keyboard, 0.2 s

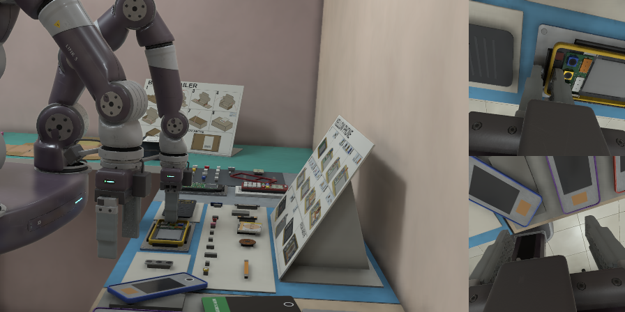R -168 333 964, 0 100 0, -18 0 -98, 94. L -129 432 1448, -1 100 0, -2 0 -100, 15. Base. Camera 455, 1 19 98, 100 -5 0

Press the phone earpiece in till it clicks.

L> a2 f3
